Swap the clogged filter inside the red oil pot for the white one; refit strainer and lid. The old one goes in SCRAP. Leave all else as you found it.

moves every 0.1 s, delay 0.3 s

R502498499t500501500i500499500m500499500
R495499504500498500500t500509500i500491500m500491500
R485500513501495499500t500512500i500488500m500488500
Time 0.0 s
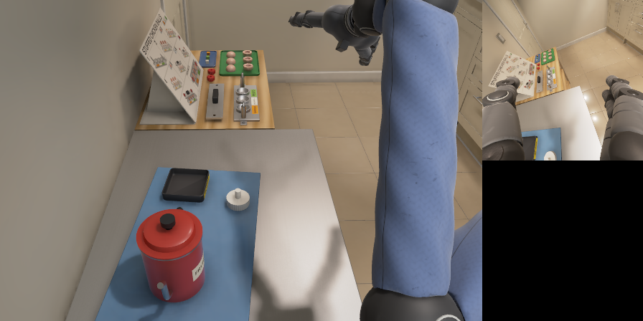C538 R550582465496550587591537483153t500408677i515590678m485590678e553616314

R473502520501490498500t500511500i500489500m500489500
R463504524502486497500t500509499i500490499m500490499
R457505523502483496500t500507500i500489500m500489500
R454506520502481496500t500506500i500489500m500489500
R454506514503480496500t500506500i500489500m500489500
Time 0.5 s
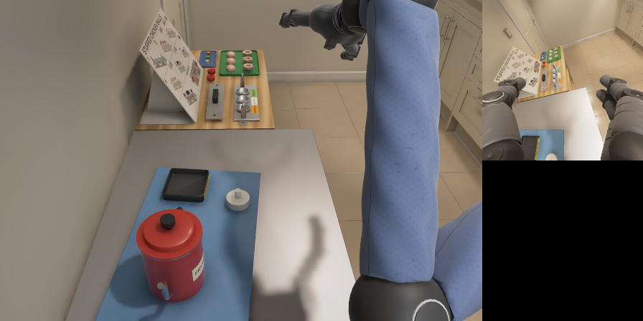C538 R541583472489549586594534493135t500420677i515578679m485578679e550615318

R455505510503480497500t500507500i500489500m500489500
R456506505503480497500t500507500i500489500m500489500e497488504
R458507502503480497500t500508500i500489500m500489500e500480497
R460506496503480497500t500508500i500488500m500488500e499487499
R462506493503481497500t500509500i500488500m500488500e497494506
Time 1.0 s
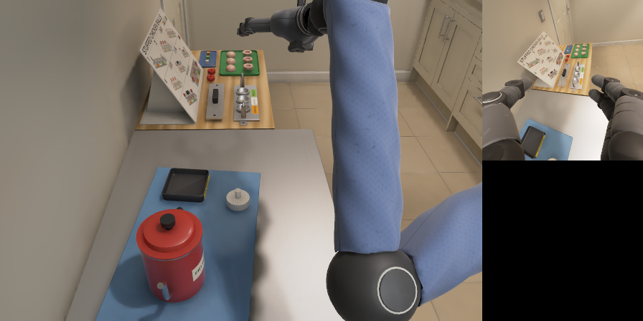C538 R517587481467548581594527523111t500430677i515563678m485563678e545615328

R463508490503481496500t500509500i500488500m500488500e496498507
R464509487503480497500t500509500i500488500m500488500e497495505
R467508484503480497500t500509500i500488500m500488500e497494504
R470507481504480497500t500510500i500495500m500495500e499489501
R472508478504481497500t500511500i500495500m500495500e503478493
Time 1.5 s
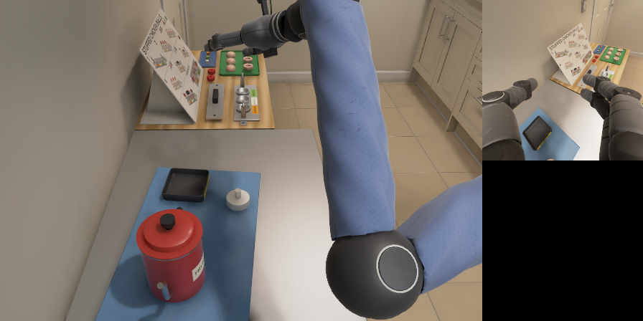C538 R492593478442548566580517558079t500443677i515544678m485544678e544608328

R473507474503481498500t500512500e502476493
R475507471503481498500t500508500i500499500m500499500e503474494
R478510471504481497500t500503499i500496499m500496499e504470494
R480509468504481497500t500504500i500499500m500499500e506463493
R482509465504481498500t500503499i500497499m500497499e508458493
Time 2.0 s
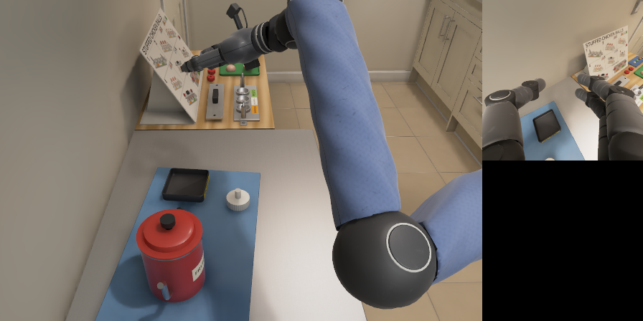C538 R476597468426547548558509581057t500457677i515536678m485536678e544599326

R485508463504481498500t500506499i500497499m500497499e510449495
R488509463504481498500t500501500i500499500m500499500e512440499
R490509461504481498500t500501500i500501500m500501500e514436503
R492509459504481498500i500502501m500502501e515436509
R494509458504481498500e516438513
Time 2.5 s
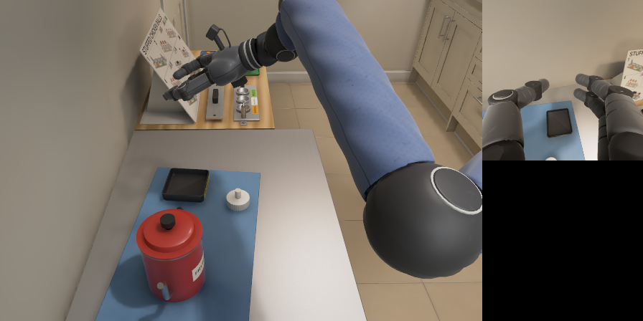C538 R463604447415548521523499597045t500464676i515532677m485532677e549577321

R496510457504481498500e516440518
R498510456505481498500e516442522
R501510455505481498500e516445526
R504510454504481498500e516448531
R506510454504481498500e515452535
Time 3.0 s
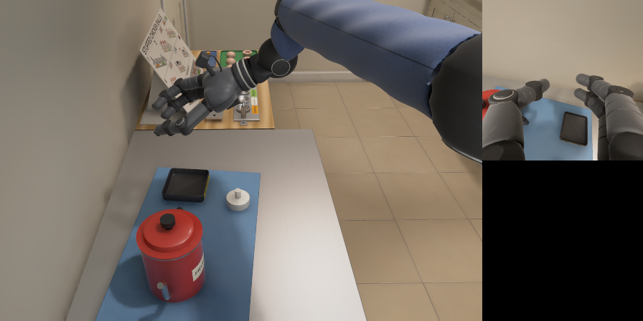C538 R459611424413549495488490599047t500464676i515534678m485534678e559543325

R507510453505481498500e513459534
R509511453505481499500e509467533
R511511454504481499500e504480526
R513511457504482499500e500491517
R511509466503486499500e500490518
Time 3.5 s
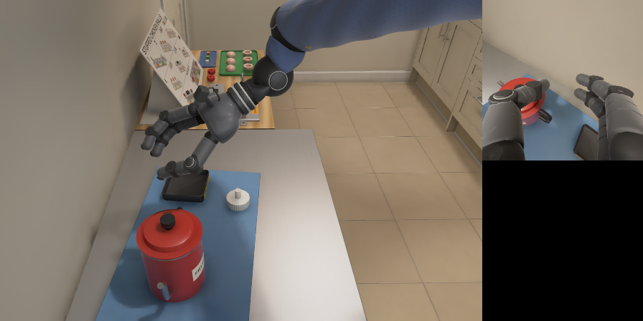C538 R460617397420552470455481587047t500464676i515534678m485534678e569515338

R508505477502490500500e500491518
R507502487501494500500e497498511
R505502492501496499500
R503500495
R502500498500499500500
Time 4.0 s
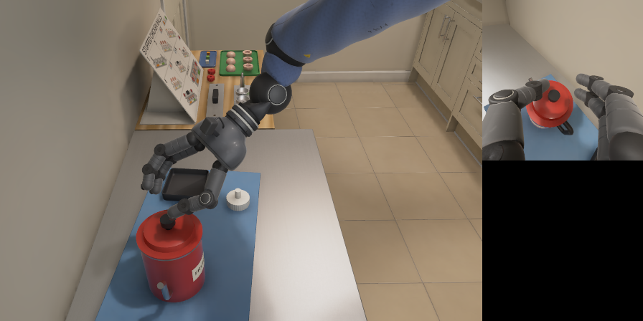C538 R465622378429554454435475572047t500464676i515534678m485534678e573505348

hold
hold
hold
hold
R502498499
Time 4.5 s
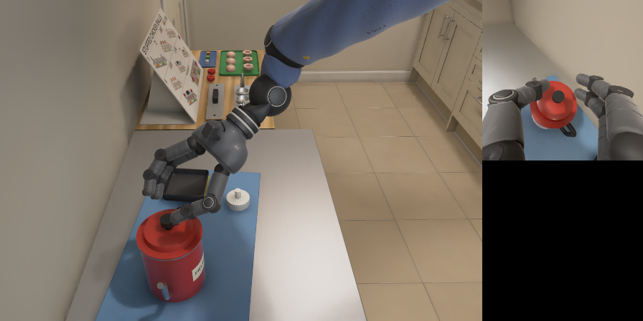C538 R466623377431554452433475570047t500464676i515534678m485534678e572506348

R502497498
hold
R502497499
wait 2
R500508500t500503500i500496500m500496500
R499518501t500504500i500495500m500495500
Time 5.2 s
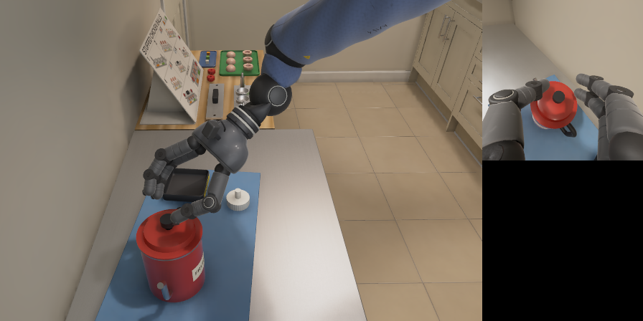C538 R466622377431554452433475570047t500464676i515534678m485534678e573505348

R499522501t500504500
R500518500t500508500i500493500m500493500e487512506
R502512499t500511500i500488500m500488500e490509505
R503506499t500511500i500488500m500488500e493507503
R502502499t500511501i500489500m500489500
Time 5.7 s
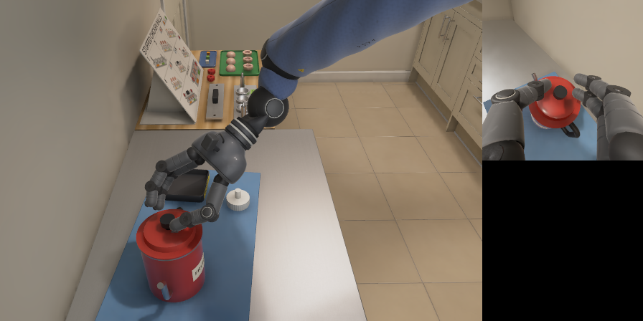C538 R465630377431555452433476570039t500468676i515529678m485529678e568509349

Rt500501500i500500499m500499499
Rt500502498i500500498m500496497
Rt500504496i500500498m500493496
Rm500493497
Rt500507498i500496499m500492498
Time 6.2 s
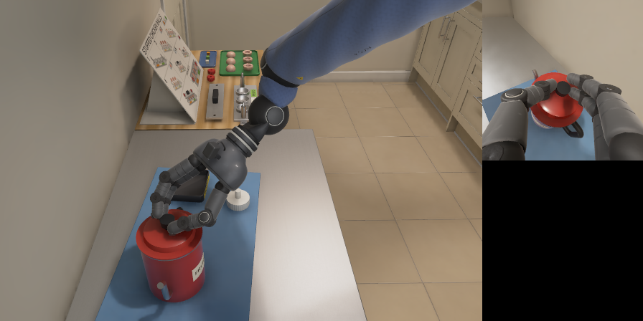C538 R466633377431554452433475570019t500478678i515517678m485522680e567511350

hold
hold
R502487499i500499500m500491498
R503476501
R511469508500501500500
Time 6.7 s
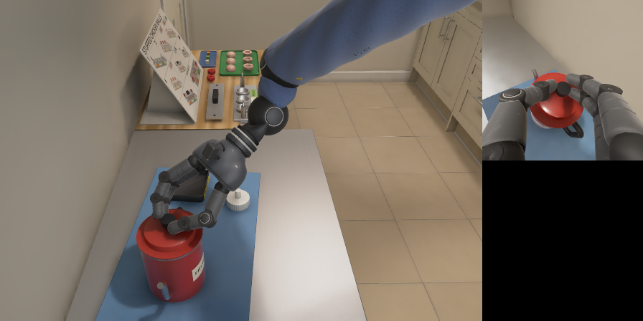C538 R466633377431554452433475570018t500479676i515515676m485522678e567511350

R521469517500502500500e515480507
R528469524500503500500e517477513
R532470528500503500500e516478515
R533472529500503500500e516479516
R533476529500503500500e516479519
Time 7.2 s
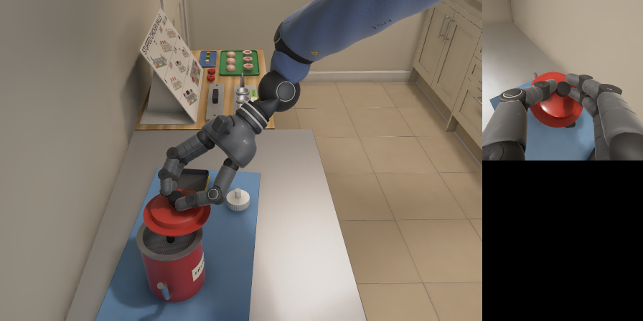C538 R472621382430554454434475571017t500479676i515514676m485522679e573504350

R530483526500503500500e519474531
R525494522500503500500e515478534
R519514517500503499500e497495526
R514534511500503499500e479512519
R509546506500504500500e468522517
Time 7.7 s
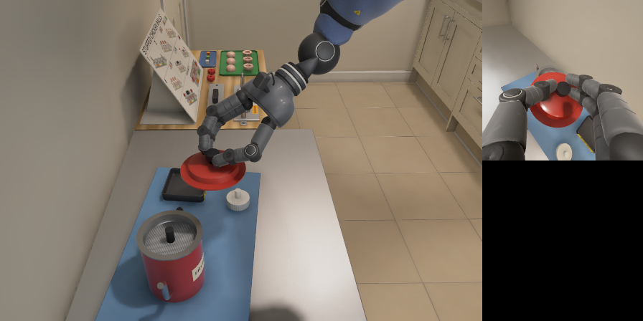C538 R488609398427554459439475575017t500479676i515514676m485522679e585490360

R508549504500504500500e465526517
R507549504501504500500e464529517
R506549502501504500500e463533516
R505550501500504500500e462536516
R504550501500503499500e463539515
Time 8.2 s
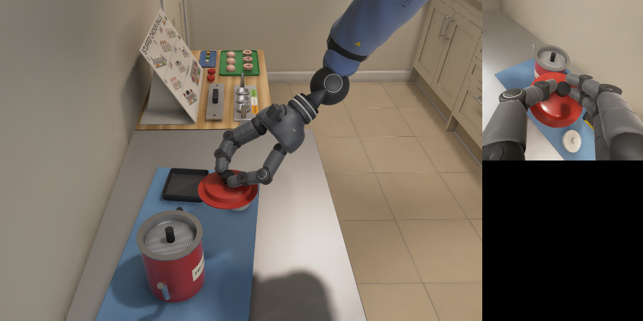C538 R493628403425554463444476579017t500479676i515514676m485522679e576495371

R503547500500503499500e467539514
R502541499
R502529499501501500500
R502518500501501500500
R503510499
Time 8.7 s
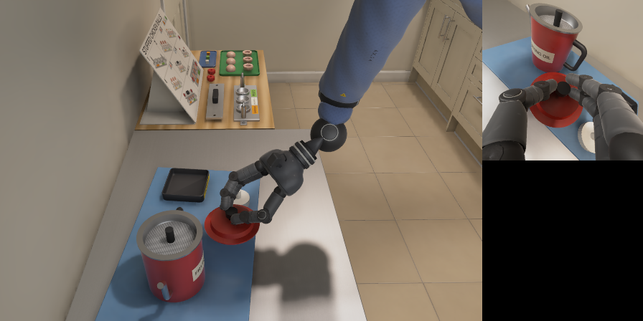C538 R494658404422555468449476583017t500479676i515514676m485522679e557513379

R502504499
R501501500
hold
hold
hold
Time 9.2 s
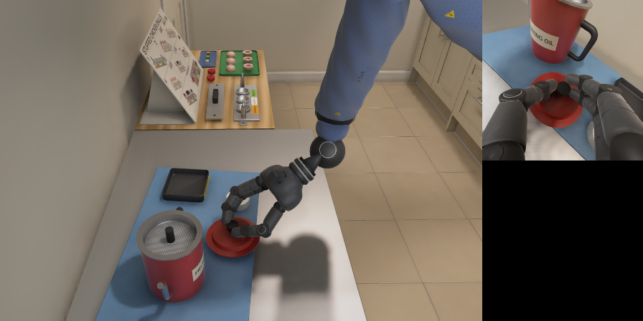C538 R495667404422555470450475583017t500479676i515514676m485522679e551522382

R502499499t500503499m500495498
Rt500499500m500499500
R502498500t500498500i500502500m500502500
R501495500t500499500i500501500m500501500
R501485499i500501500
